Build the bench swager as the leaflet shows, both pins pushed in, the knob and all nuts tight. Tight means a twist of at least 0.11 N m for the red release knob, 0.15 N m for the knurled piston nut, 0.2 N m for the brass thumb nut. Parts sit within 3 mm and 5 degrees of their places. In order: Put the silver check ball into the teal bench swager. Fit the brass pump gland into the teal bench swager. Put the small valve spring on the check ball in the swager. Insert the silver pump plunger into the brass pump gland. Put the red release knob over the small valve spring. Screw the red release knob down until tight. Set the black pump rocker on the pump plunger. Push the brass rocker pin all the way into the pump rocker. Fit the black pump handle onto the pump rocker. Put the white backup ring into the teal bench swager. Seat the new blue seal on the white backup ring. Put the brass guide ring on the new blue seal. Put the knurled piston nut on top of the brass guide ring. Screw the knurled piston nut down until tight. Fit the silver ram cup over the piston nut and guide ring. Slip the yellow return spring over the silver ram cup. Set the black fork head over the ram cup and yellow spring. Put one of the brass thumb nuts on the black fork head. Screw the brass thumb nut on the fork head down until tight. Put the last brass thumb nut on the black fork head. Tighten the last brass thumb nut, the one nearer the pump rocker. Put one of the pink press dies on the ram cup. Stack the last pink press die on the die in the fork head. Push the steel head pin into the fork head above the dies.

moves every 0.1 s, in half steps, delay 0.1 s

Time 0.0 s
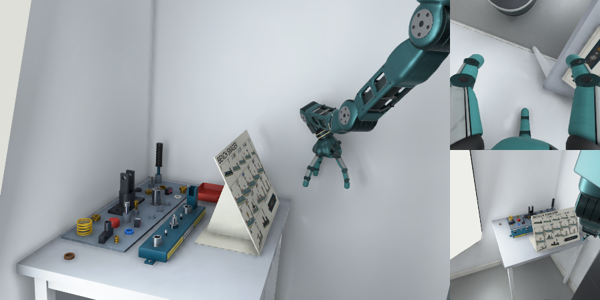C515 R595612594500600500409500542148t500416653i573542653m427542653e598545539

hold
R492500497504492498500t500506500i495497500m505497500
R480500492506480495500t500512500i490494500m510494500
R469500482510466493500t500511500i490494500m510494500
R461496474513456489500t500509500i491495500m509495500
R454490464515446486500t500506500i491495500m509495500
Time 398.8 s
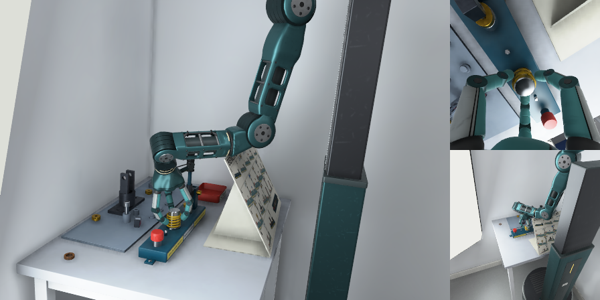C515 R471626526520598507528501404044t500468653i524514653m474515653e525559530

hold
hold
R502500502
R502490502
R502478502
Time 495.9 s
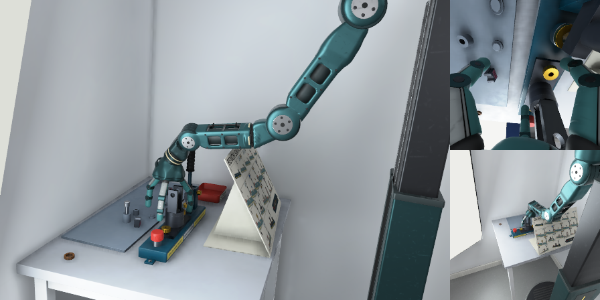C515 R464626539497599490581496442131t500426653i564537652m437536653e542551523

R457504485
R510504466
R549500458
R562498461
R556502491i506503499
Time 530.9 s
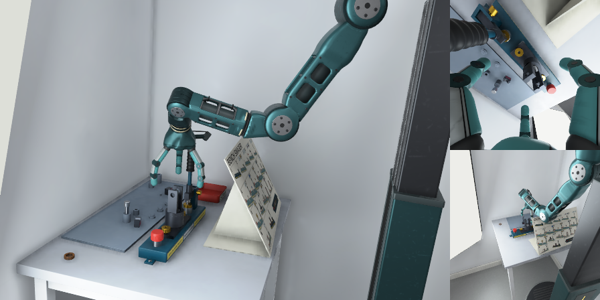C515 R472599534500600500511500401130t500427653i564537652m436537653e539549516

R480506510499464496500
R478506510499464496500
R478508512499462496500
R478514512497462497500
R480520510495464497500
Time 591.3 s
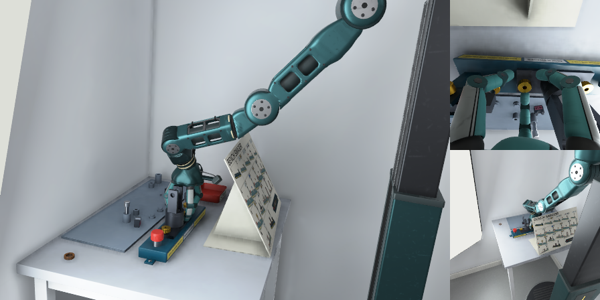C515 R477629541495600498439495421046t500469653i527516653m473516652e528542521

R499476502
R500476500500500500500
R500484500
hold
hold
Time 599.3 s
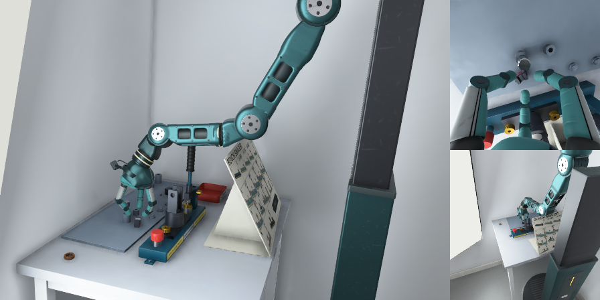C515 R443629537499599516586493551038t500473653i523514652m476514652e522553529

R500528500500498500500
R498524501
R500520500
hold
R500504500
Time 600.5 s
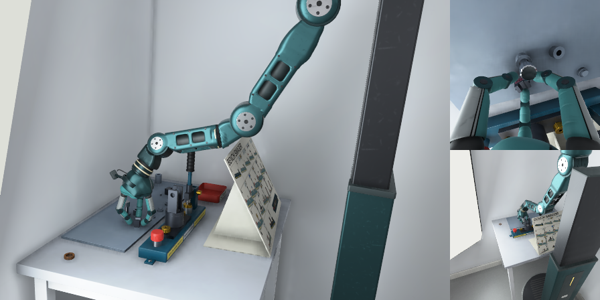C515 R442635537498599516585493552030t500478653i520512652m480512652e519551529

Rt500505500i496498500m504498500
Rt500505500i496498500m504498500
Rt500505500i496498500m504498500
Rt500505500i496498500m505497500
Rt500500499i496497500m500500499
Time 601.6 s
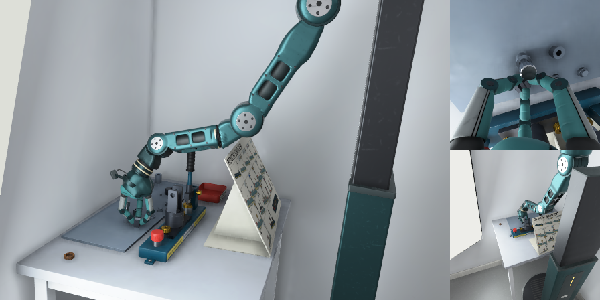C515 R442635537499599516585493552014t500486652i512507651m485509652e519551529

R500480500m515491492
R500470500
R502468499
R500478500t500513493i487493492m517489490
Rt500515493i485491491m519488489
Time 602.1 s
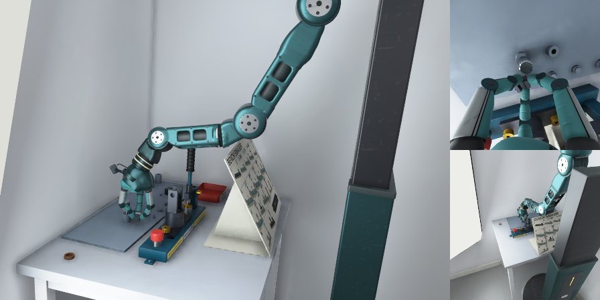C515 R442630537498599516585493552014t500486652i512507651m485509652e521553529

Rt500516492i483490490m521487487
Rm521487487
R500496500m521487487
R506480498m521487487
R512462499498502501500
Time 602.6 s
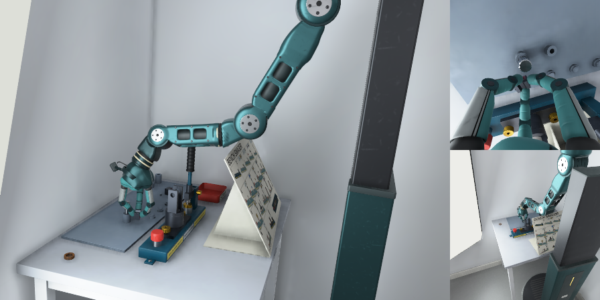C515 R442629537498599516585493552013t500487652i512507651m485509652e521553529

R526446495496506499500i484491490m521486487
R537434492494508500500m521486487
R554422486494512502500m521486487
R564414483492514502500m521486487
R571412479492516500500m521486487
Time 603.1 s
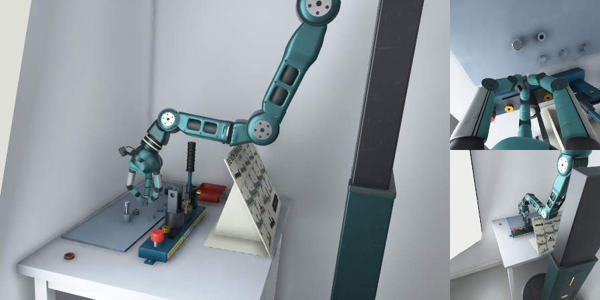C515 R450614535498599512588496548013t500487652i512507651m485509652e532557528

R572416477492516500500m521486487
R566430476492514500500m521486487
R558448478494512502500m521486487
R541478485496510501500t499516492i484492490m521486487
R526504489498506499500i484492490m521486486
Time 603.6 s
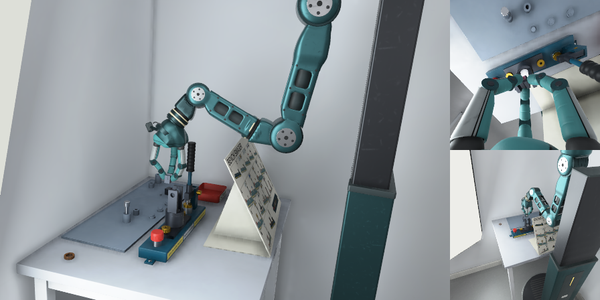C515 R467595530497600506593500536013t500487652i512507651m485509652e547560525

R511510495i484492490m521486486
Ri484492490m521485486
Rt499515491i484492490m521485486
Rt499515491i484492490m521485486
R500502500t499515491i484492490m521485486
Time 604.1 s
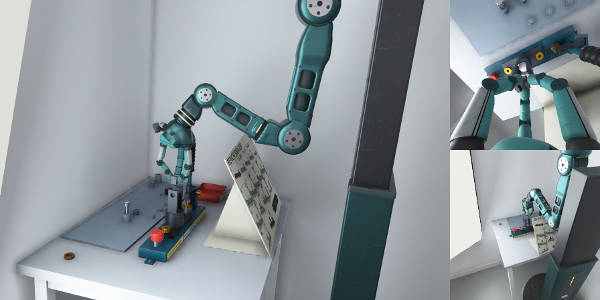C515 R471596528498600505594500534013t500487652i512507651m485509652e551560525

R504512501497502503500t499515492i484492490m521485486
R507520502495504505500t499515492i484492490m520485486
R507522502t499515492i484492490m520485486
R502516501t499515492i484492490m520485486
R501510502t499515492i484492490m520485486
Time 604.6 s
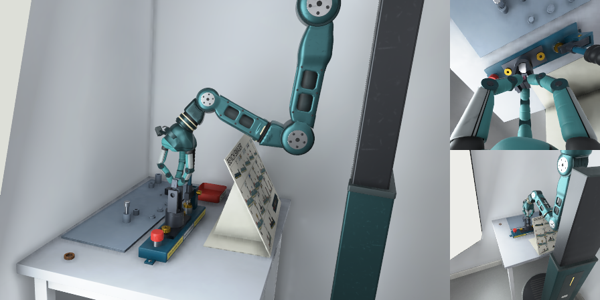C515 R472599528496600503595503532013t500487652i512507651m485509652e554560525

R499504504501500502500t499515492i484492490m520485486
R502502506502500501500t499515492i484492490m520485486
R501500504504500499500t499515492i484493490m520485486
R501502502510500497500t499515492i484493491m520485486
R500504500512500497500t499515492i484493491m520484486
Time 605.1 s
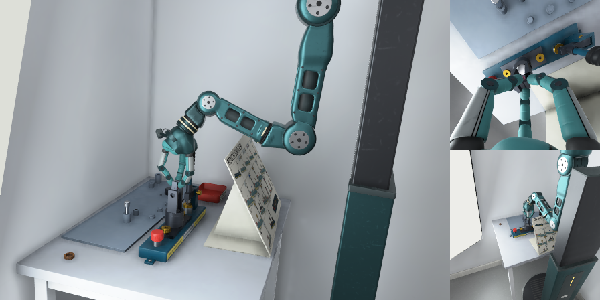C515 R472600529495600504595503532013t500487652i512507651m485509652e555560525

R499506498512500497500t499515492i484493491m520485486
R499504496512500497500t499515492i484493491m520485486
Rt499515492i484493491m520485486
Rt499515492i484493491m520484486
R500500500t499515492i484493491m520484486
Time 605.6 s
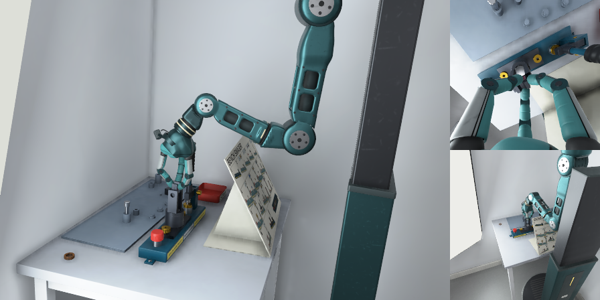C515 R472601528498599513595498532013t500487652i512507651m485509652e554560524

Rt499515492i485493491m520484486
Rt499512495i488495494m515488491
Rt500504498i496498498m505496497
Rt500499500i501500500m499500500
hold
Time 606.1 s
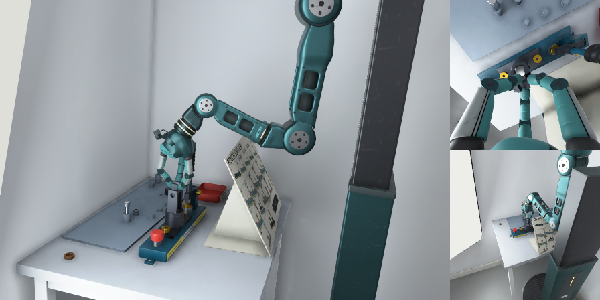C515 R472601528498599513595498532014t500486652i512507651m485509652e554560524

R500500500t500499500i501501500m499501500
Rt500498499i502501499m499501499
Rt500494499i505503500m496502499
Rt500493500i506503501
Rm498501500
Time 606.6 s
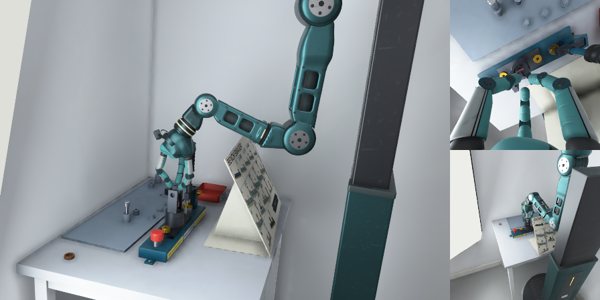C515 R472601528498599513595498532020t500482652i515508651m482510652e554560524

Ri503502501
R500498500
R500490500
R500480500
R500472500
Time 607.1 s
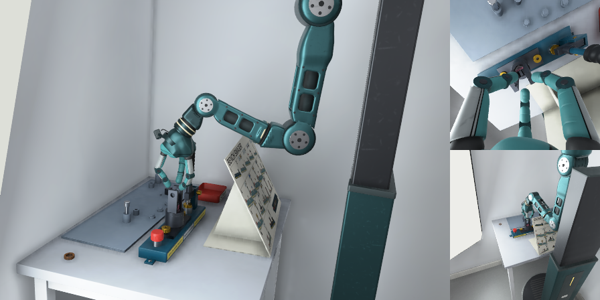C515 R472601528498599513595498532029t500477652i519511652m480512652e553560524

R500470500
R500480500
hold
hold
hold
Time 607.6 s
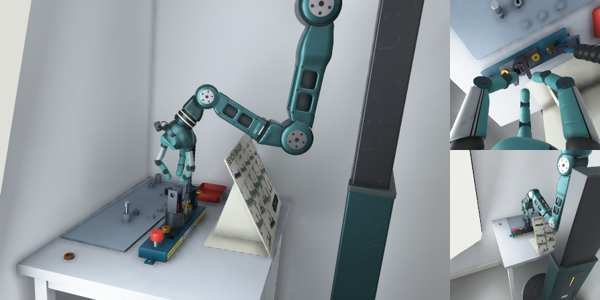C515 R472595528498599513595498532029t500477652i520511652m480512652e552560524

R495506520499502498500t500496500i504502500m496502500
R489514542499504496500
R482520565497508495500
R478526580497510495500
R473532600497512495500t500499500
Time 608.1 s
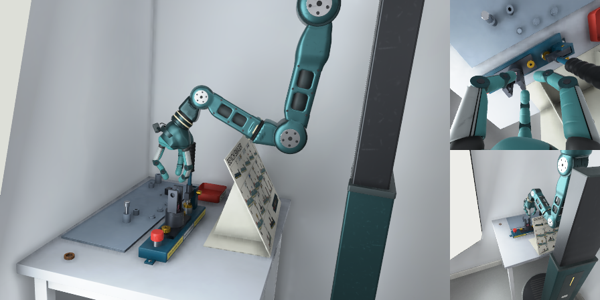C515 R469598538501599511596496529037t500473652i523513652m476514652e549560525

R473536615496514493500
R473536623495514495500
R473536625493514498500
R476536627494512500500
R480534627494512502500
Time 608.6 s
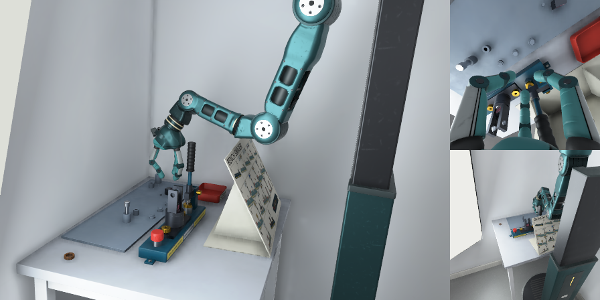C515 R462608568506600505598493517038t500473652i523513652m476514652e535557535

R482532625495512505500
R484530620495514505500
R489524606498512507500
R491520591500512506500
R494516572500510506500
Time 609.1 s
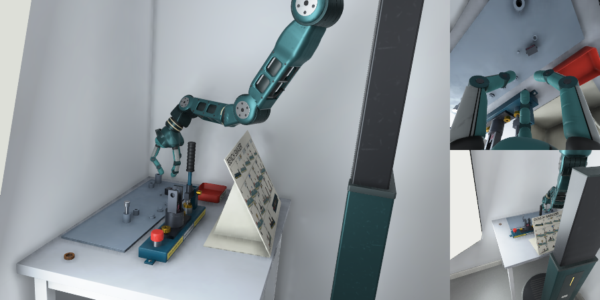C515 R458615598503600500600497507038t500473652i523513652m476514652e523548554

R495510553502508506500
R499506527
hold
R500500500500500500500
hold
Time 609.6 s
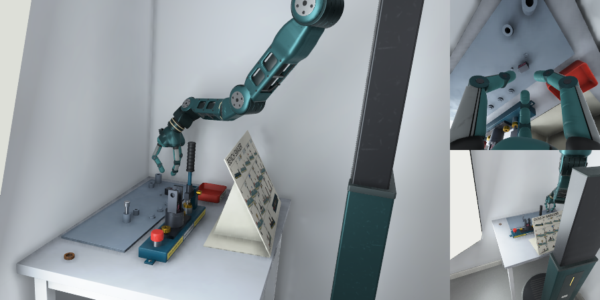C515 R457617608500600500600500502038t500473652i523513652m476514652e519542562

hold
hold
R499510498e501512498
R499528498e500528500
R501542498e500542500
R500544500e500544500
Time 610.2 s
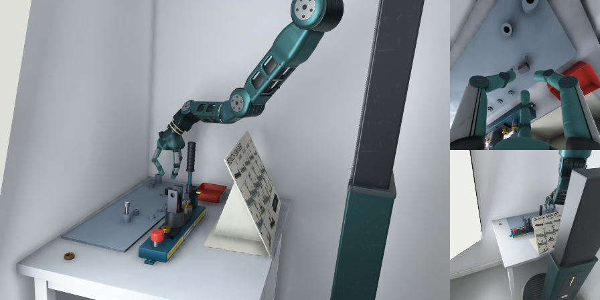C515 R457621607500600500600500502038t500473652i523513652m476514652e519544562

R501536502e502540499
R501520502e500526500
R500506500
hold
hold
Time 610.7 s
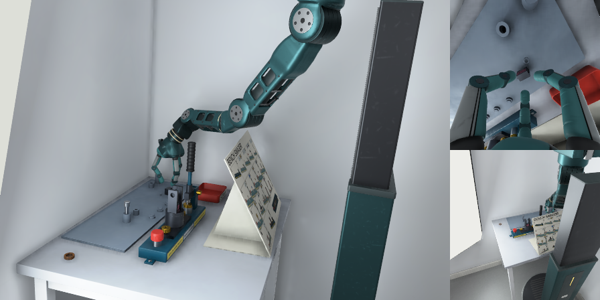C515 R457627607500600500600500502038t500473652i523513652m476514652e520552562

hold
R501512502
R501524504
R501530504
R501528502
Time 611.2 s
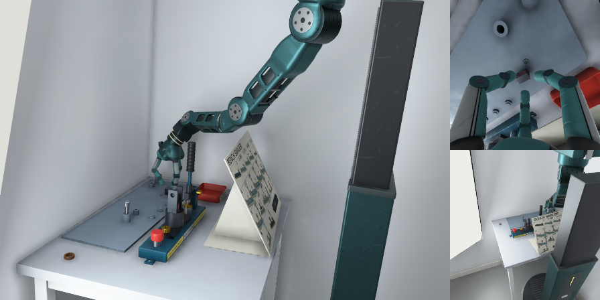C515 R458630608500600500600500502038t500473652i523513652m476514652e519551563

R500524500
R502520499
hold
hold
hold
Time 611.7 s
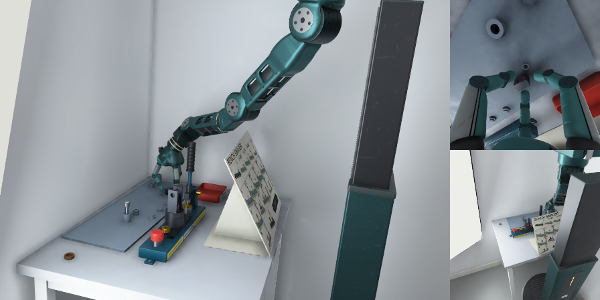C515 R458635608500600500600500502038t500473652i523513652m476514652e517548566

Rt500504500i496498500m503498500
hold
Rt500504500i496498500
Rt500504500i496498500m503498500
Rt500504500i496498500m503498500
Rt500504500i496498500m503498500
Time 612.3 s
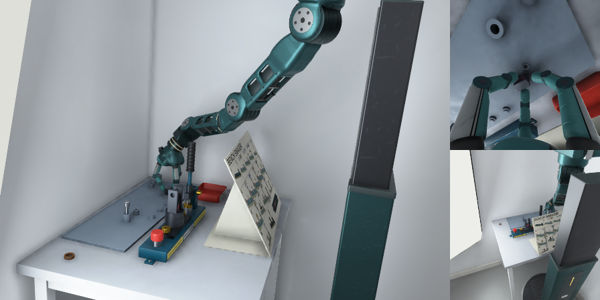C515 R458635608500600500600500502029t500477652i519511652m479512652e517549565

Rt500504500i496498500m503498500
Rt500504500i496498500m503498500
Rt500504500i496498500m503498500
Rt500500501i496497500m504498500
Rt500499500i500500499m504498500
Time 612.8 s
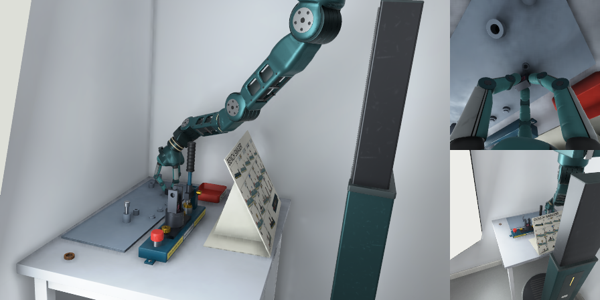C515 R458635608500600500600500502018t500483653i514508653m484509652e517549565

Rt500504498i496497497m503498498
Rt500511495i489494494m509494495
Rt500514493i486492492m512493492
R500494500t500512494i487492493m512492493
R500484500t500511495i489493494m513492493
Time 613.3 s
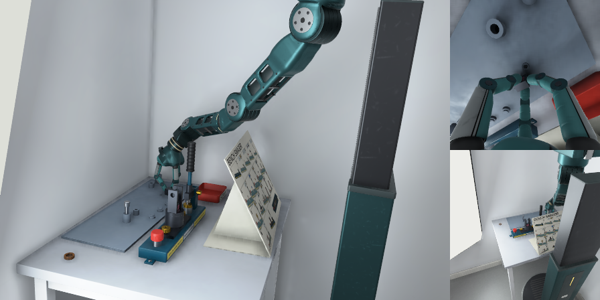C515 R458635608500600500600500502014t500485652i511506651m485508652e517549565

R500474500i489493494
R500468500
R500474500t500512494i488493493m513491492
R500486500t500513494i486492492m515490491
Rt500515492i484490490m517489489
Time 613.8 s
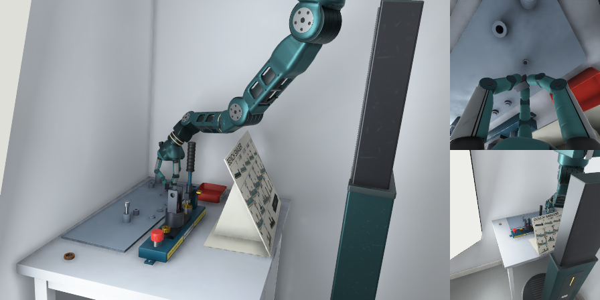C515 R458629608500600500600500502013t500485652i511506651m486508652e519551563

Ri484490490m518488489
Rt500515492i484490490m518488489
R499490496500498500500i484490490m518488488
R501472487498498499500i484490490m518488488
R502458470495496497500i484490490m518488488
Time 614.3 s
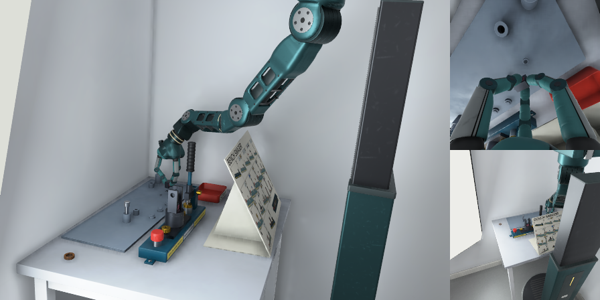C515 R458627608500600500600500503012t500485652i510506651m486508651e519552563

R507452448495492497500i485490490m518488489
R509448425493490496500i485490490m517488489
R511442408490488494500m517488489
R512440397490488494500m517488489
R514442391490488494500m517488489
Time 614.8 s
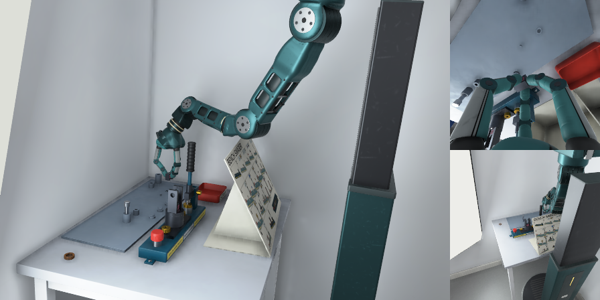C515 R460614590504600494599497511012t500485652i510506651m486508651e524559553

R517446386491488496500i485490491m517487489
R517450384494490500500i485490491m517487489
R518456379497490503500i485490491m517487489
R519458379497492505500i485490490m517487488
R524460380496492507500i485490490m517487488
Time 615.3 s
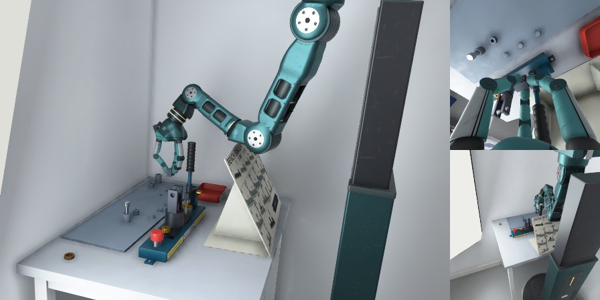C515 R464601560504599491598498520012t500485652i510506651m486508651e532565540

R525464386496492507500i485490490m517487488
R526468396498494507500i485490491m517487489
R523476409498496507500i485490491m517487489
R519492431498498507500t500516492i485490491m517487489
R513512455497498505500m517487489
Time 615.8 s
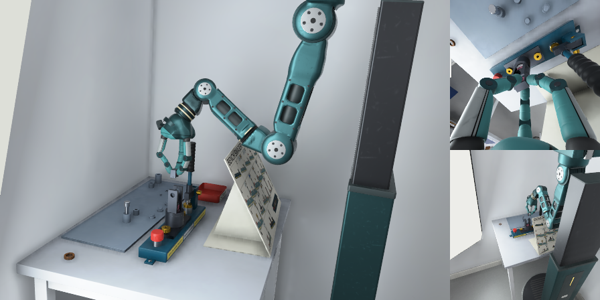C515 R470593533498599489597504525012t500485652i510506651m486508651e543569529

R506518478m517486489
Ri485490490m517486488
Ri485490490m517486488
Ri485490490m517486488
Ri485490491m517486488
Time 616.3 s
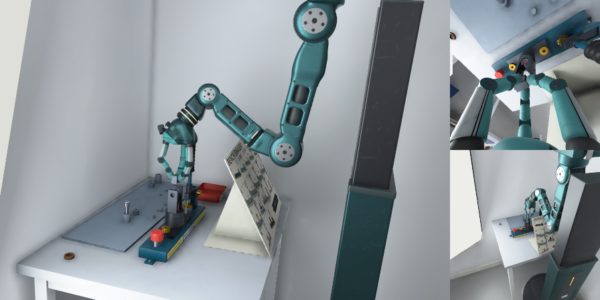C515 R472596529497599488596506526012t500485652i510506651m486508651e548570526

R500506500i485490491m517486488
R502514499499500502500i485490491m517486488
R502518501i485490490m517486488
R502516501i485490490m517486488
R501512502i485490491m517485488
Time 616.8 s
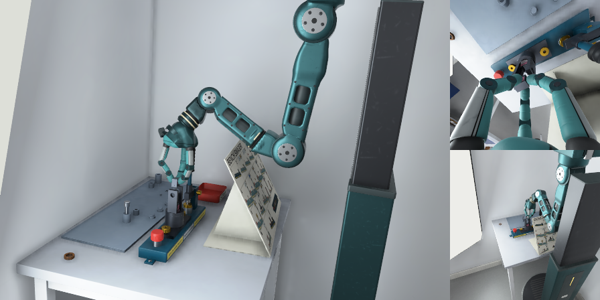C515 R472598529496599488596507526012t500485652i510506652m486508651e549570526

R501506504t499516492i486490491m517485488
R502502506502500499500t499516492i486490491m517485488
R501500504504500499500t499516492i485490491m516485488
R501502502506500498500t499516492i486490491m516485488
R500504500510502497500t499516492i486490491m516485488
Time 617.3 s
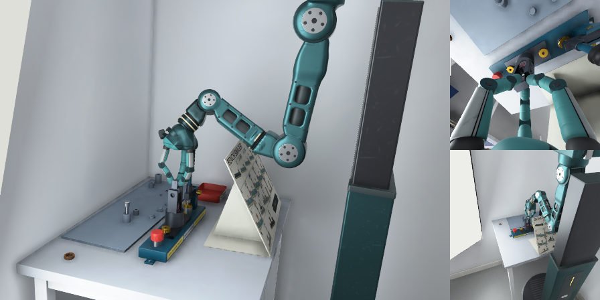C515 R472600530496599489596506526012t500485652i510506651m486508651e550570526

R499504498512502497500t499516491i486491491m516485488
R499504496514500496500t499516491i486491491m516485488
R497502497t499516491i487491491m516485488
R497502497504500499500t499516491i487491491m516485488
R499500498t499516491i487491491m516485488
